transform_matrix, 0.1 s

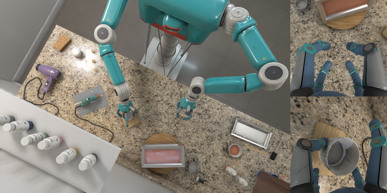R 671 -10 90, 53 31 -79, 51 -86 0, 52, tips 0 -33 122, 76 0 122, 0 32 122, -75 0 122. L 528 269 181, 64 9 -76, 63 -63 46, 46, tips 0 29 123, 29 0 123, 0 -30 123, -29 0 123. Camera 624 88 1173, -10 -5 -99, -44 90 0
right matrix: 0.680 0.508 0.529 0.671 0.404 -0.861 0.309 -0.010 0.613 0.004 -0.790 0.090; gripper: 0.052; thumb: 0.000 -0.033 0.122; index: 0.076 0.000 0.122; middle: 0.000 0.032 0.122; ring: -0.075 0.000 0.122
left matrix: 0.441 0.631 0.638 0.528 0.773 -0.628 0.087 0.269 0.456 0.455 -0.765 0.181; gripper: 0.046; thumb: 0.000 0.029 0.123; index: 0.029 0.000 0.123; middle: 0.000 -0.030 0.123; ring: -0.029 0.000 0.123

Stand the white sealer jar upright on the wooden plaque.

right matrix: 0.680 0.508 0.529 0.671 0.404 -0.861 0.309 -0.010 0.612 0.004 -0.791 0.086; gripper: 0.038; thumb: 0.000 -0.005 0.110; index: 0.075 0.000 0.122; middle: 0.000 -0.006 0.102
left matrix: 0.441 0.631 0.639 0.528 0.773 -0.628 0.087 0.269 0.456 0.456 -0.765 0.181; index: 0.030 0.000 0.123; ring: -0.030 0.000 0.123
